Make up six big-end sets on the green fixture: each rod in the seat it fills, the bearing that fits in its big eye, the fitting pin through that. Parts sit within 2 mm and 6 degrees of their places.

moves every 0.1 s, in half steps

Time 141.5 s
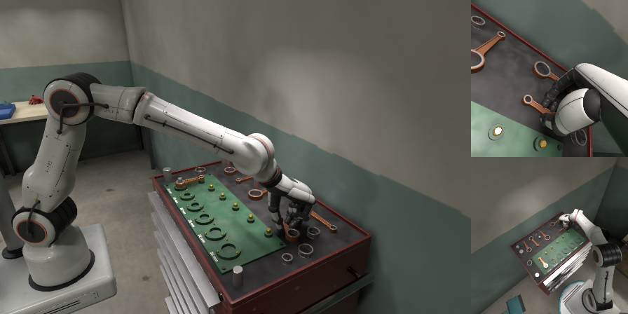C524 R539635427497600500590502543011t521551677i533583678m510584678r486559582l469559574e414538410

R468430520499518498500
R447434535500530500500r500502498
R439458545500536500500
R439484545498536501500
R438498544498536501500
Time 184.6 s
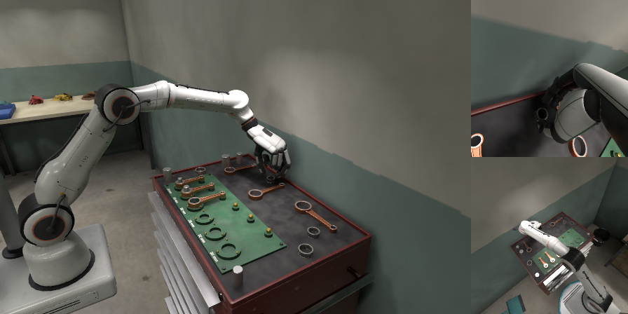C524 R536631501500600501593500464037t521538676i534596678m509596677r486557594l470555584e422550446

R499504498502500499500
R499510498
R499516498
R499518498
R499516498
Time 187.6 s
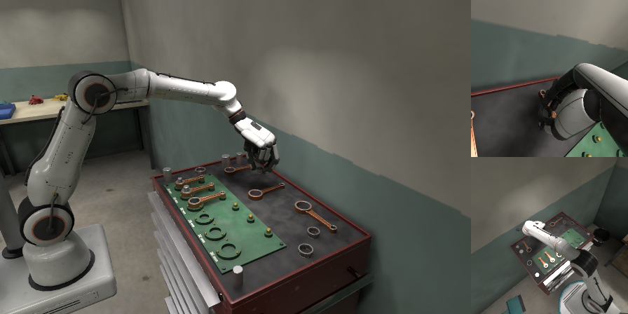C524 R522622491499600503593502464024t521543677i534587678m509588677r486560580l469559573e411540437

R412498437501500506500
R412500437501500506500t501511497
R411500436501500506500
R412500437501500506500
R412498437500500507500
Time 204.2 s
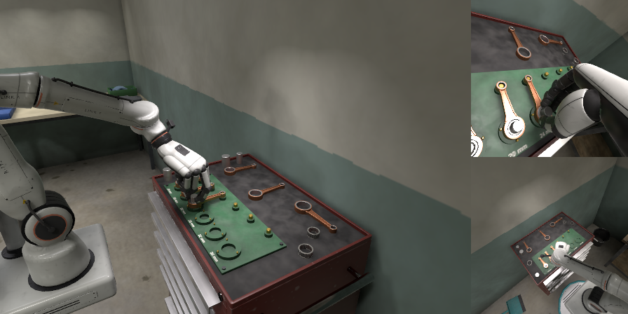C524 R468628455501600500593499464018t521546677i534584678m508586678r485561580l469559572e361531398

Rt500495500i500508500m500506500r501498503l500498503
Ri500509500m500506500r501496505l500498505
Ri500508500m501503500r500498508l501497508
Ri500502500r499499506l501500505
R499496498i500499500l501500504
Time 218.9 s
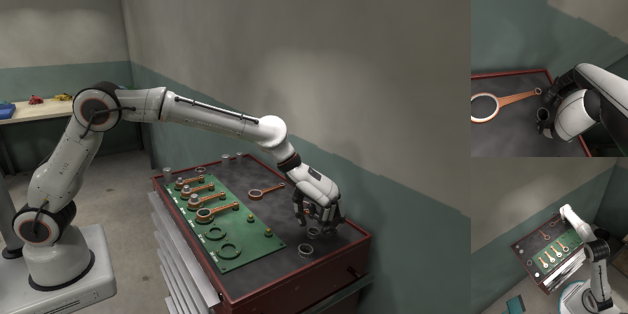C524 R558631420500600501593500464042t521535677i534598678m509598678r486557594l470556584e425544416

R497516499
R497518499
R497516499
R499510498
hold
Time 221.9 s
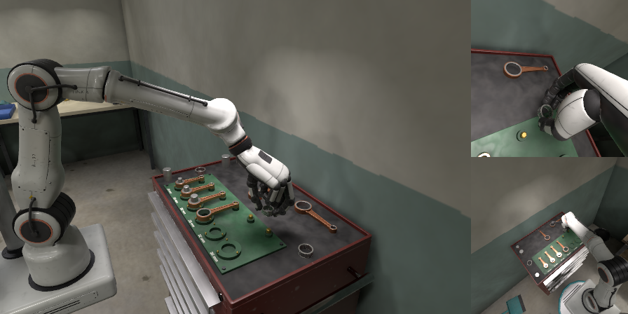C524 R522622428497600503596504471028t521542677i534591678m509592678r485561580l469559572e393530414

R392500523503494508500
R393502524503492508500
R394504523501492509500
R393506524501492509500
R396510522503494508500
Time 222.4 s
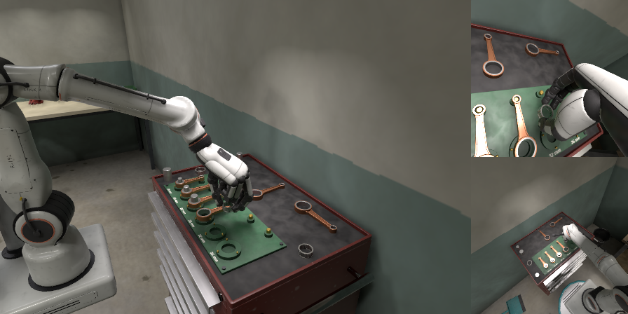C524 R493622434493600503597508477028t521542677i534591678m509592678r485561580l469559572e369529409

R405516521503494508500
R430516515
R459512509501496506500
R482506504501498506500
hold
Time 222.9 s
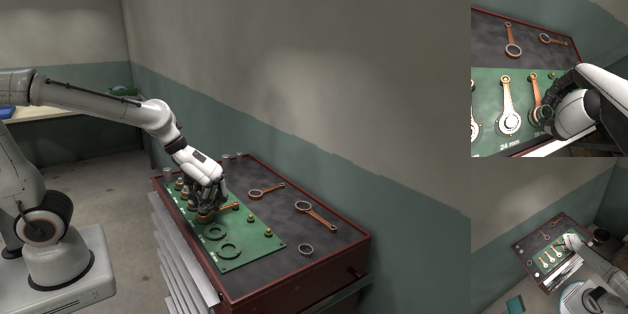C524 R477625438489599504597511481028t521542677i534591678m509592678r485561580l469559572e357531404

hold
hold
hold
hold
R501500497
hold
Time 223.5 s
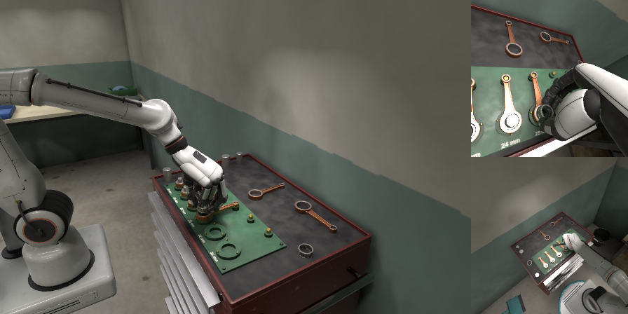C524 R477625438488599505597512481028t521542677i534591678m509592678r485561580l469559572e357531405

hold
R500500500
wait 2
R502504499
R502510499498500501500
R500512500
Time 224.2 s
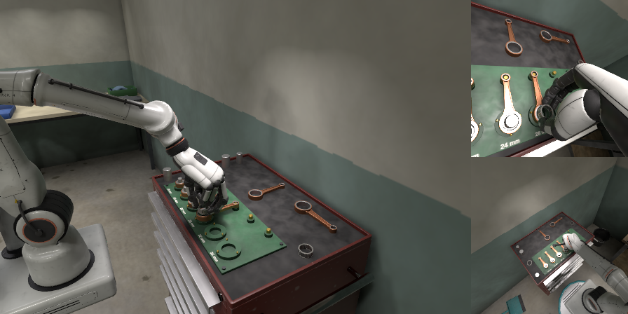C524 R478627438488599504597513481028t521542677i534591678m509592678r485561580l469559572e358530405

R500508500
R502504499501500497500
R503502498499500494500
R499502498498500489500
R496502500499500487500
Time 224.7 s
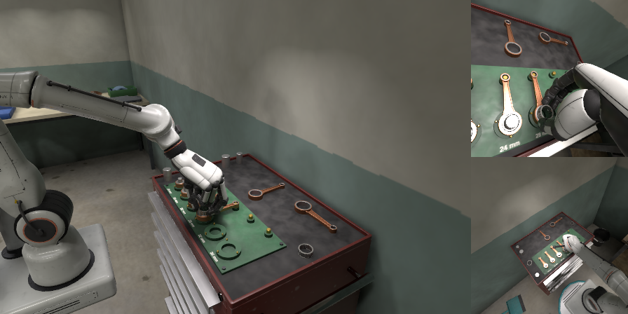C524 R478628438493600503598507480028t521541677i534590678m509591678r485561580l469559572e357531404

R494502501499500487500
R495502503498500489500
hold
hold
hold
Rt501506498i500498499m500498499
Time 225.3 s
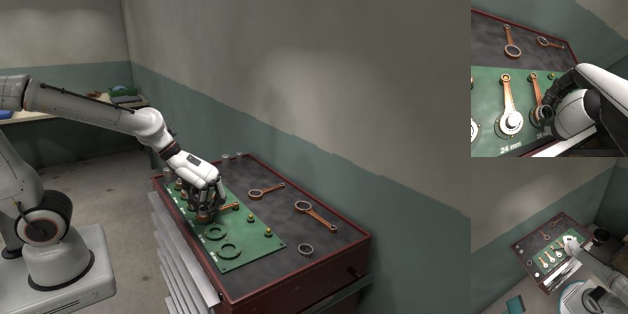C524 R477628438500600502598501480028t521541677i534590678m509591678r485561580l469559572e353532402

Rt500501500i500500501m500500501
Rt500499500i500501500m500501500
Rt500499500i500501500m500502500
R499500498t500498500i500502500m500503500
Rt500498500i500503500m500503500
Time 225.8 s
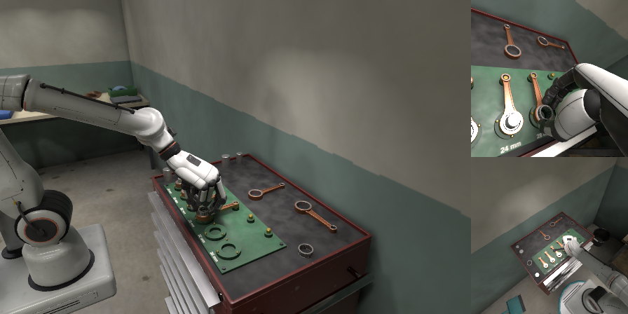C524 R477628438499600502598501480033t521538677i534592678m509593678r485561580l469559572e353532402

Rt500495500i500506500m500507500r500497504l501498504
Rr500498504l500498504
Rt501498500m500503500r500497509l501497508
Rr500499506l500499505
Rl501500504
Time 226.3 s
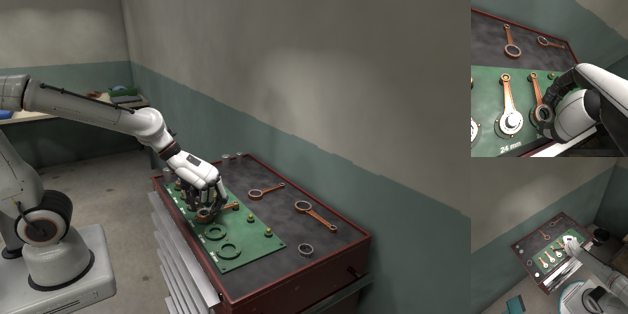C524 R477628438499600502598501480042t521535677i534598678m509599677r486558589l469556580e353532402

Rr500500503l501500502
Rr500499504l501500502
Rr500500503l500500502
Rr500500503l500500502
R501490502
R503474505l501499501
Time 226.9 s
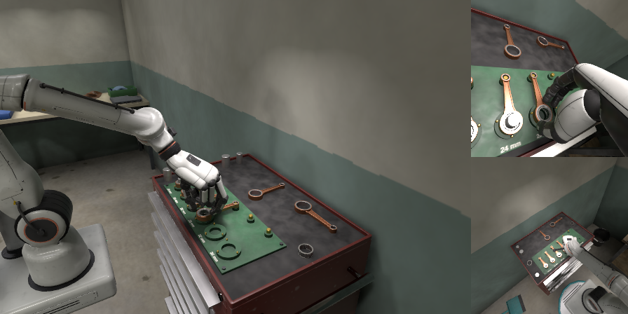C524 R477628438499600502598501480042t521535677i534598678m509599677r486557594l469556584e353532402

R508462524t500505500i500496500m500496501
R515460554
R523470582t500501500i500499500m501500500
R528486598t500505499i499497499m500498499r500500499
R529498607t500501500i500499500
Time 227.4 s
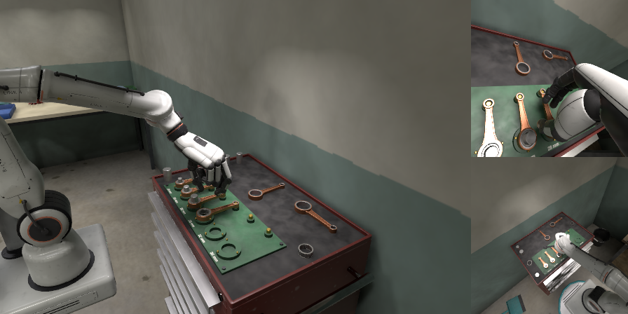C524 R482619454500600501598501480035t522539677i534594678m509596678r486557594l470555584e363530404

R530502609i500499500
R530500606m500499500
R529500604t500499500
R528500605
R527500604
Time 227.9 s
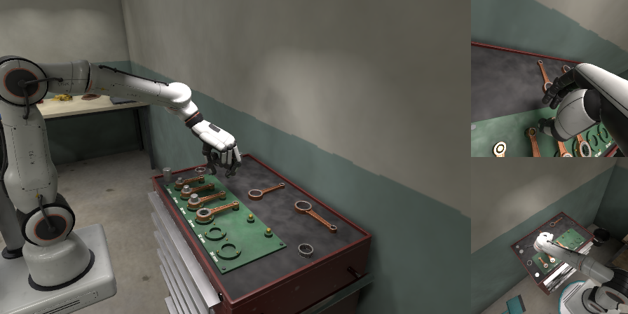C524 R490620484499600501598501480033t521539677i534593678m509594678r486557593l470555584e383529418

R529498604
R529498604
R528498605
R528498605501500497500
R529500604
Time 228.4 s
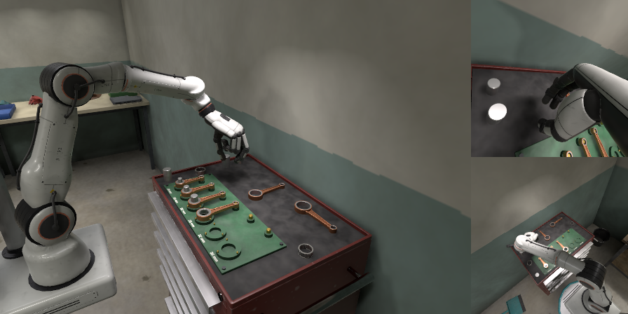C524 R498619514499600500598501480033t521539677i534593678m509594678r486557593l470555584e398536438

R528502602
R528506602503498498500
R527512596
R521512579
R516510552
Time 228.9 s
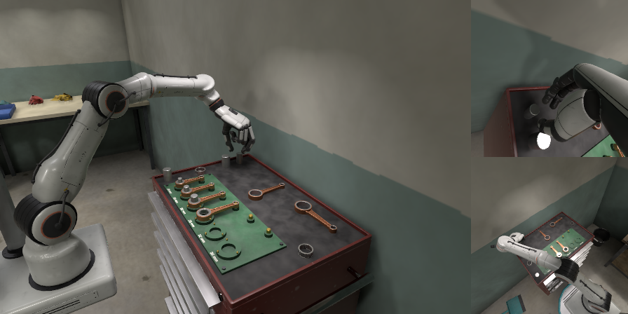C524 R505622541499600500598501480033t521539677i534593678m509594678r486557593l470555584e410551459

R508504524
R503500505
R502496499
hold
hold
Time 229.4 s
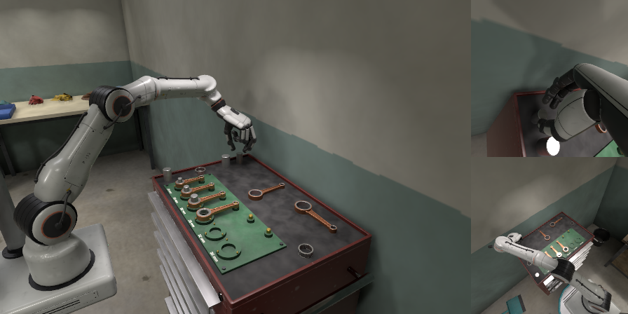C524 R506623544500600501598500481033t521539677i534593678m509594678r486557593l470555584e412554461

hold
hold
R499494494
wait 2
R499498498
hold
R499500498
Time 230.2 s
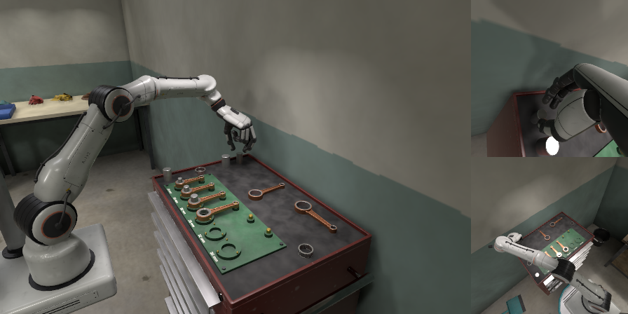C524 R506623544500600501598500481033t521539677i534593678m509594678r486557593l470555584e412554461

R498506497
R498516497
R501522497
R501524497501500502500
R498520497
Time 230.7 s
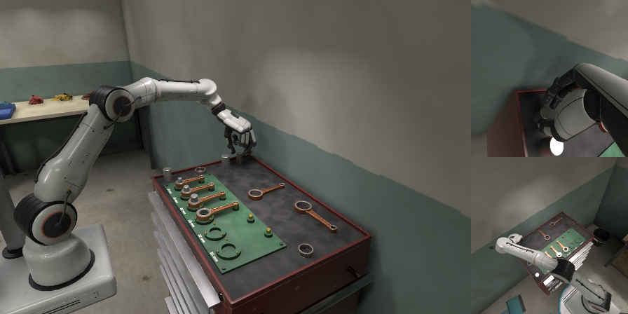C524 R506628544500600501598501480033t521539677i534593678m509594678r486557593l470555584e412554461

R498514497
R499506498
hold
hold
Rt500503500i500497500m500498500
Rt500505500i500495500m500496500
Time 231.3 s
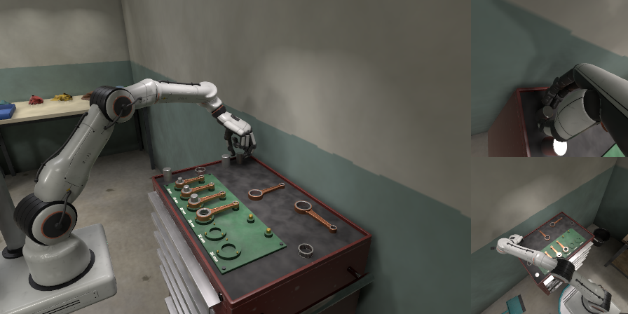C524 R506630544499600502598501481032t521540677i534593678m509593678r486557593l470555584e412554461

Rt500505500i500495500m500496500
Rt500505500i500495500m500496500
Rt500505500i500495500m500496500
Rt500499500i500495500m500496500
Rt500506498i499497499m500498499
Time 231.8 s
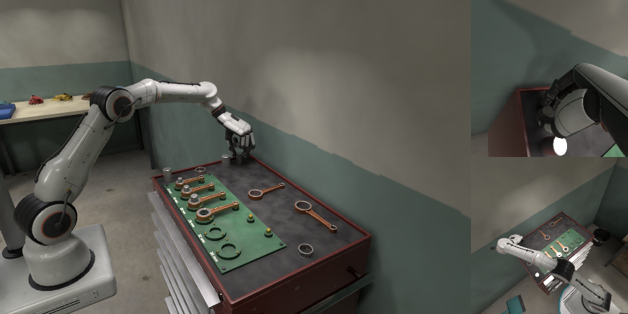C524 R506630544499600502598501481021t522544677i534586679m509588678r486557593l470555584e412554461

Rt502521493i498491496m500492496r500500497l500501498
Rt504536487i497486495m499487494r500500496l501501496
Rt504538485i497483494m499484493r500500496
Ri497482494r500500496l501501496
Ri497481493m499483492r500501496l501501497
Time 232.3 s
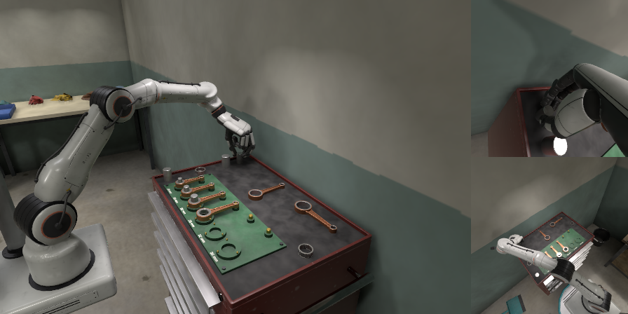C524 R506630544499600502598501481017t522548676i534585678m509587677r486557589l470556580e412554461

Rr500501496l501501497
Rr500501496l500501497
hold
R500494496r500501496l500501497
R497472492
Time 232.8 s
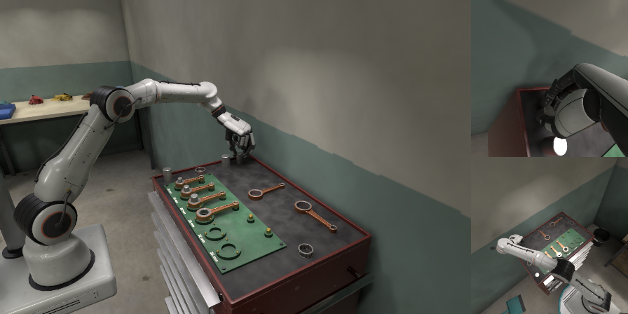C524 R506630544499600502598501481016t521548676i534585678m508587677r486558583l470558575e412554461

R495446484t504535486r500501497l500501497
R488426458
R481430427r499502498
R474454405499500498500
R471480393
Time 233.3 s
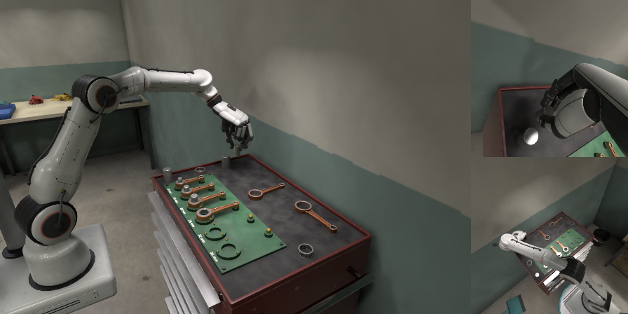C524 R503615530501600502598500481016t521548676i534585678m508587677r486560579l469559572e405543449

R467496391
R469498390
R470496391
R470496391
R468496392
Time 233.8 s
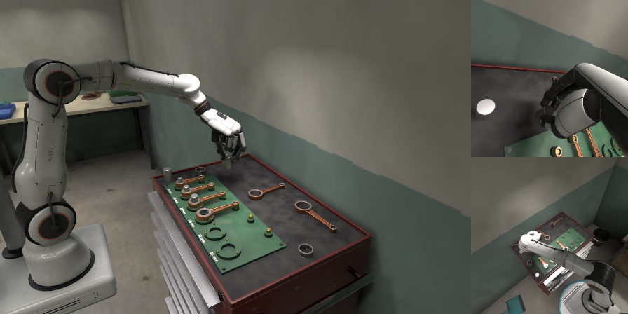C524 R494615501501600502598500481016t521548676i534585678m508587677r486560579l469559572e390531427

R468498392497500499500
R470496391
R470496391
R468496392
R468498392497502499500
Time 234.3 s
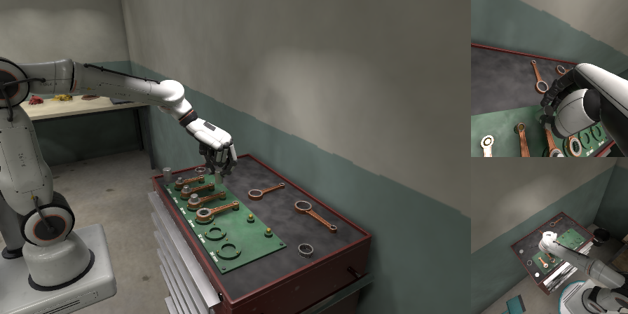C524 R486616472502600502598499481016t521548676i534585678m508587677r486560579l469559572e373529409

R468500392
R470502394
R471508396
R474512405
R481510432
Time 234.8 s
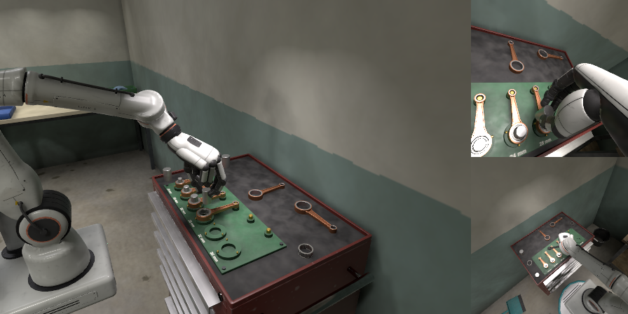C524 R478618443502600502598498481016t521548676i534585678m508587677r486560579l469559572e352532400

R489506460
R496504482
R501500494497500499500
hold
hold
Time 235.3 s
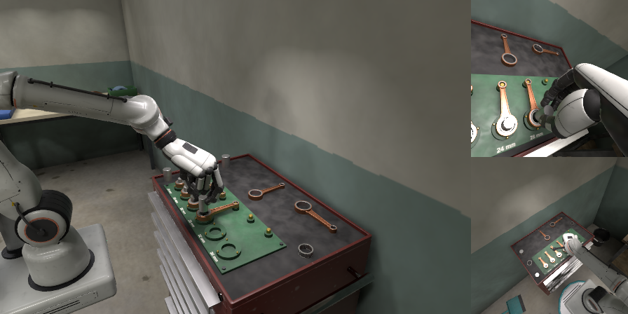C524 R477619438503600501598498480016t521548676i534585678m508587677r486560579l469559572e349533400

hold
hold
R498498501
R499500503
hold
hold
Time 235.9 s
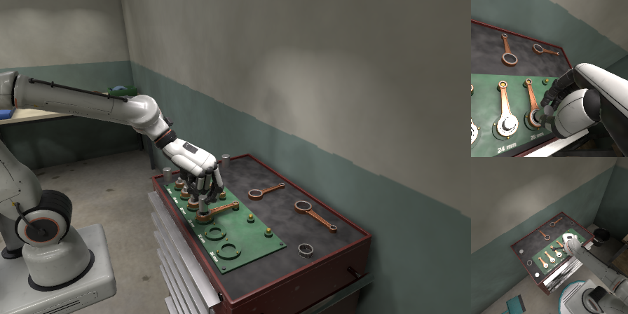C524 R477619438502600501598498480016t521548676i534585678m508587677r486560579l469559572e349533400

hold
R499500498
R499504498502500499500i496481492m500482492r500501500
R500508500
R500510500
R500510500
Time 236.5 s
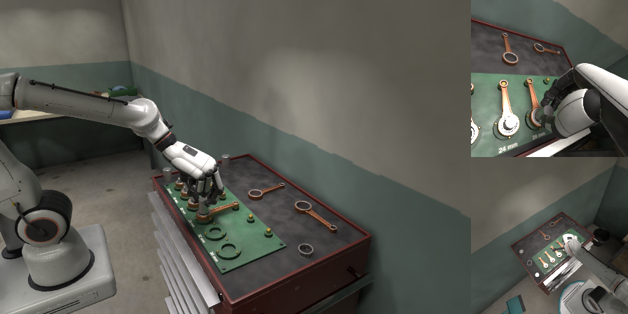C524 R477622438503600501598498480016t521548676i534584677m508587677r486561580l469559572e349533400

R499510498
R500508500
R500508500
R500510500
R499510498
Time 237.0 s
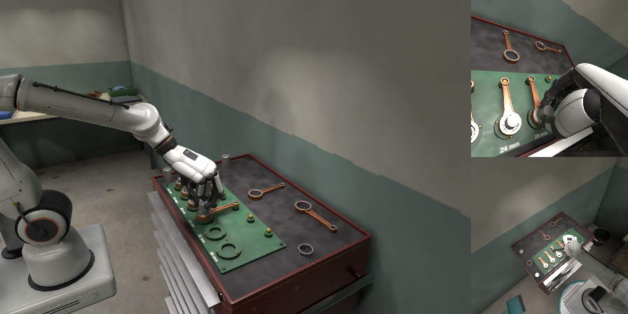C524 R477625438503600501598498480016t521548676i534584677m508587677r486561580l469559572e350533400

R499510498
R500508500
R500510500
R500510500
R500508500
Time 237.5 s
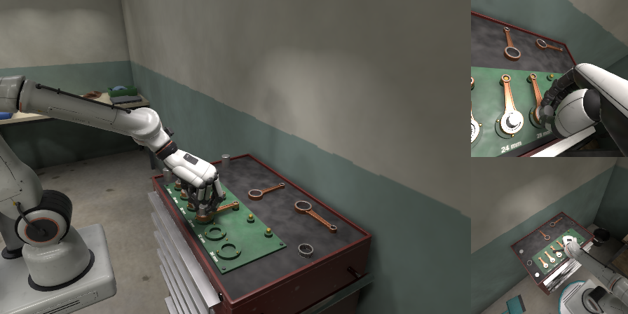C524 R477628438503600501598498480016t521548676i534584677m508587677r486561580l469559572e351533401

R500504500
R499500498
hold
hold
R500500500t504526491i497486495m500486494
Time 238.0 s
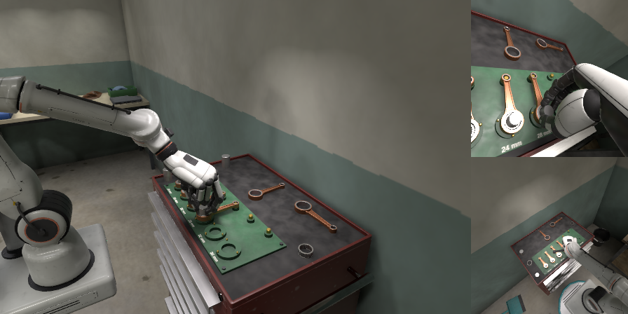C524 R477628438503600501598497480016t521548676i534584677m508587677r486561580l469559572e351532401

Rt501509497i499495498m500495498
Rt500499500i500501500m500501500
Rt500499500i500501500
Rt500499500i500502500m500502500
Rt500498500i500502500m500502500
Rt500494500i500506500m500505500r500499502l500499502
Rt500494500i499506500m500506500r500500505
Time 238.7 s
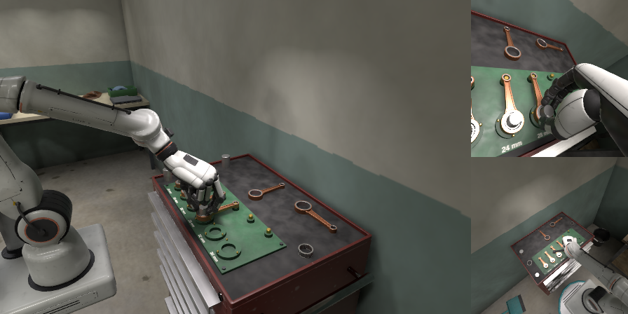C524 R477628438503600501598497480026t521543676i535589678m508592678r486561580l469559572e351532401

Rm500503500r500498505l501497507
Rm500499500r500497509l501498505
R502496499m500498500l502497505
R502486499r500499507l501498504
R499476498r500500503
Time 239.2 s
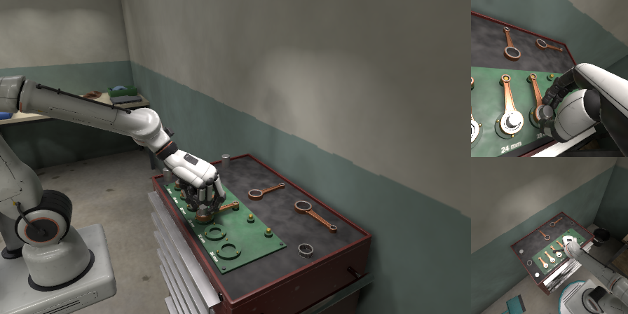C524 R477627438503600501598497480033t521539676i534594678m508593678r486557591l470555581e351533401

R499470498r500500503l500500502
R504472502500502500500t500501500i500498500m500498500l500501503
R518482514500508500500t501503500i500499500m500499500r500500501l500501502
R536494527499516503500t501513497i499494499m500494498r500500497l501501499
R560500543499526503500t500499500i500501500m501500500r499500500l501500501
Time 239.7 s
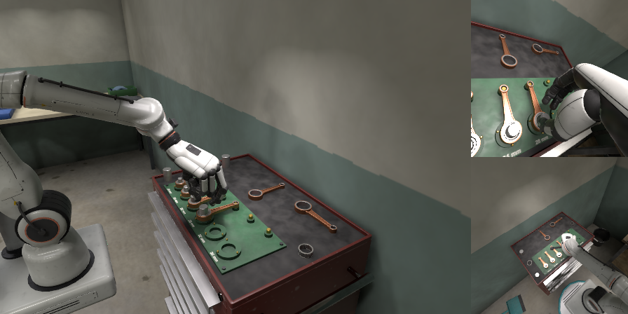C524 R480621441503600501597498474026t522544676i533591678m508591677r486557593l470555584e355531401

R578502557501534502500t501507498i500496499m500496499r500500498l501500499
R585502565501536502500t500495502i501501501m500502501r500500501l500500502
R587500564501536502500t500502500i500498500m500499500r500500499l500501500
R587498564501536502500t501509498i499495499m500495499r500501496l500501497
R584500563500538500500t500497501i500501500m500501501r500500501l500500501
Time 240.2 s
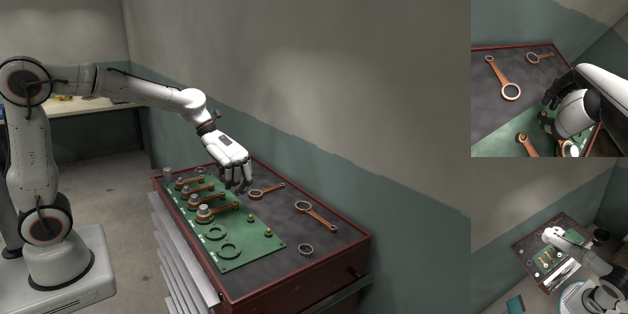C524 R503621458500600502582501443019t522548675i533588677m509588677r486557591l470556583e388530419

R583506561500538500500m500503501
R580512561503534501500t499492502l500500502
R578524557503532501500l501500500
R572536552502532499500
R556536541502524499500
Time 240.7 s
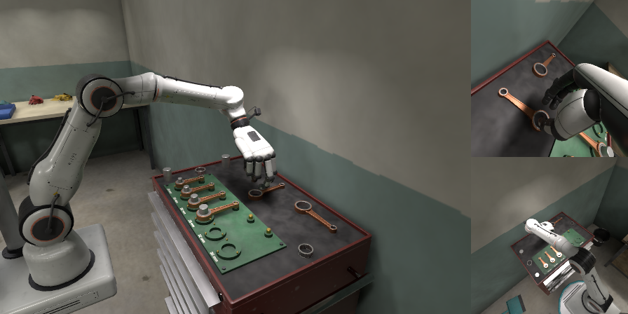C524 R524627475499600502558502419027t521542677i534591678m509591678r486557594l470556584e417545440

R536528527502514499500
R516514511502508499500
R506504501
hold
hold
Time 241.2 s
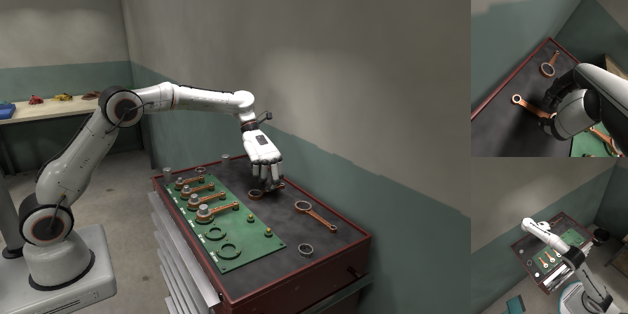C524 R530631479499600503552503414027t521542677i534591678m509591678r486557594l470556584e424552445

hold
hold
hold
R498496497
hold
hold
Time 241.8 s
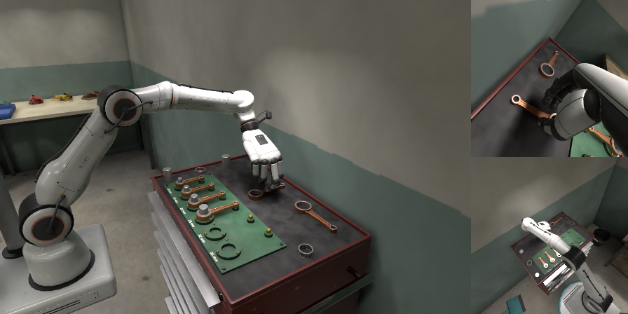C524 R530631478499600503552503415027t521542677i534591678m509591678r486557594l470556584e424551444

hold
R498508497
R498516497
R499522498
R499520498502500499500
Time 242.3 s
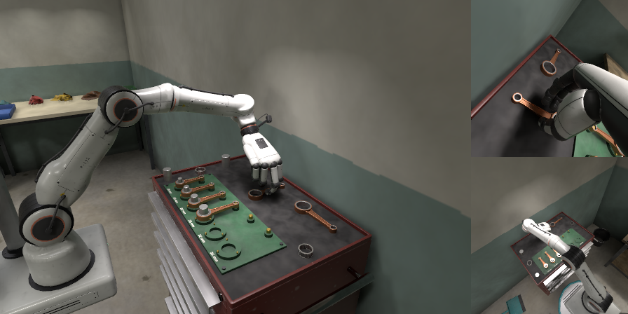C524 R530635478499600503552503415027t521542677i534591678m509591678r486557594l470556584e424552445

R499518498
R498512497
hold
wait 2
Rt500505500i500496500m500496500
hold
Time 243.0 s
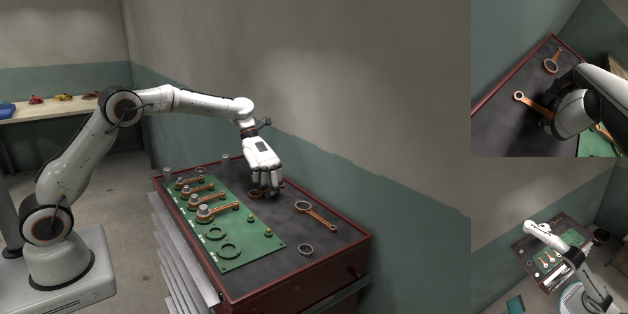C524 R530637478500600503552503415026t521543677i534590678m509590678r486557594l470556584e424552445

Rt500505500i500496500m500495500
Rt500504500i500496500m500496500
Rt500499500i500496500m500496500
Ri500495500m500499500
Ri500495500m500501500
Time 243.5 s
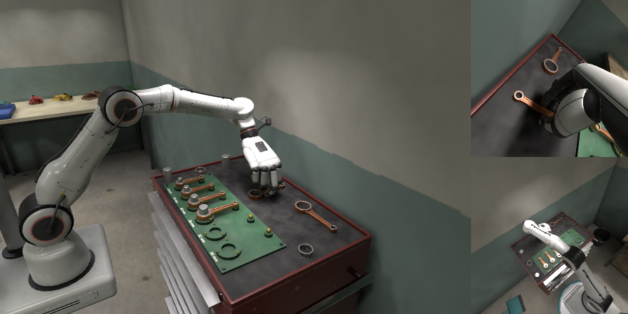C524 R530637478500600503552503415017t522546677i534584678m509584678r486557594l470556584e424552445

R498502501i500495500m500501500
R498502501t500507498i499497499m500497499
Rt502521494i498492497m499490496r500501497l500500497
Rt504534488i497485494m499484493r500500496l501500496
Rt504536486i496482493m499483492r500500496
